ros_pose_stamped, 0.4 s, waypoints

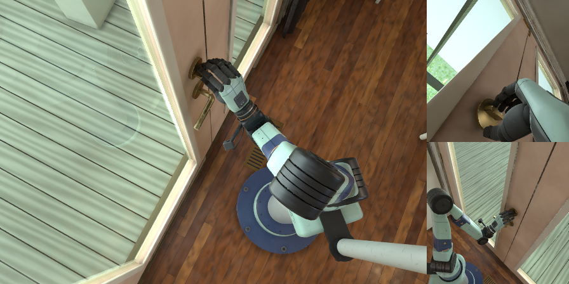R 402 274 1089, 87 49 -3, 3 2 100, 35, tips 17 15 127, 21 65 126, 4 65 126, -12 65 122, -28 68 109. Camera 12 363 1897, 24 -7 -97, -31 -95 -1
pose: {position: {x: 0.4025, y: 0.2744, z: 1.0885}, orientation: {x: 0.361, y: 0.622, z: 0.599, w: 0.353}}
gripper: {position: 0.0353}
thumb: {thumb_x: 0.0167, thumb_y: 0.0148, thumb_z: 0.1266}
index: {index_x: 0.0211, index_y: 0.0650, index_z: 0.1256}
middle: {middle_x: 0.0040, middle_y: 0.0653, middle_z: 0.1256}
ring: {ring_x: -0.0125, ring_y: 0.0654, ring_z: 0.1220}
little: {little_x: -0.0275, little_y: 0.0676, little_z: 0.1091}

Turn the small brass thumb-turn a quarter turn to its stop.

pose: {position: {x: 0.3925, y: 0.2620, z: 1.0898}, orientation: {x: 0.361, y: 0.621, z: 0.598, w: 0.354}}
gripper: {position: 0.0276}
thumb: {thumb_x: 0.0150, thumb_y: 0.0255, thumb_z: 0.1249}
index: {index_x: 0.0211, index_y: 0.0676, index_z: 0.1257}
middle: {middle_x: 0.0040, middle_y: 0.0679, middle_z: 0.1256}
ring: {ring_x: -0.0125, ring_y: 0.0674, ring_z: 0.1219}
little: {little_x: -0.0275, little_y: 0.0701, little_z: 0.1091}
